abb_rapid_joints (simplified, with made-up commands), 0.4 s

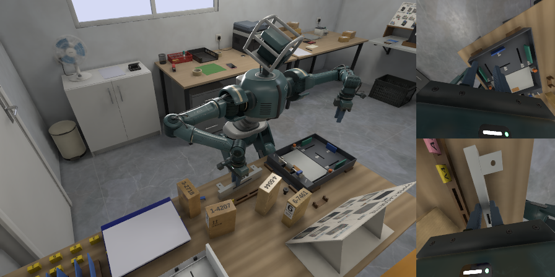R joints 86 90 -102 136 -102 79 -47, 284 -337 836, 0 0 -100, -100 -8 0, 19. L joints 106 83 -86 134 105 -102 -78, 298 314 991, 0 0 -100, 76 -65 0, 35. Torso joints 338. Base. Camera 879 -807 1673, -70 38 -61, 49 87 -2
T_ROB_R: MoveAbsJ [85.6,89.9,-101.9,135.9,-101.8,78.7,-47.4], v10, fine, tool0;
T_ROB_R: g_MoveTo 19.2;
T_ROB_L: MoveAbsJ [105.5,82.9,-86.1,134.1,104.7,-102.5,-78.0], v10, fine, tool0;
T_ROB_L: g_MoveTo 35.0;
Set_torso [337.5];
Set_base [0.0,0.0,0.0];

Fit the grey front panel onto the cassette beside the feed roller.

T_ROB_R: MoveAbsJ [86.2,89.9,-101.3,136.3,-101.0,79.6,-46.7], v10, fine, tool0;
T_ROB_R: g_MoveTo 0.0;
Set_base [-0.1,-0.1,0.0];
